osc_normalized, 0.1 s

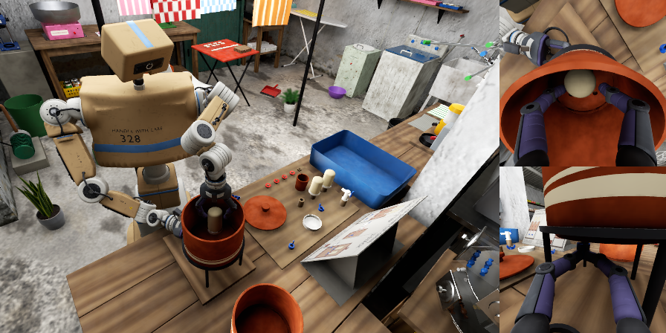R 485 159 95, 67 72 17, 73 -68 -2, 0, tips 0 -6 145, 0 7 146. L 500 174 223, 0 0 -100, 34 94 0, 50, tips 0 33 146, 0 -34 147. Base. Camera 1032 44 907, -70 30 -65, 33 94 9

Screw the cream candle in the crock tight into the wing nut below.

[0.001, 0.000, -0.006, -0.007, -0.002, -0.007, 1.00, 0.000, 0.000, 0.000, 0.000, 0.000, 0.000, 0.000, 0.000, 0.000, 0.000, 0.000, 0.000, 0.21, 0.000, 0.000, 0.000, 0.000, 0.000, 0.000, 0.000, 0.000, 0.000]
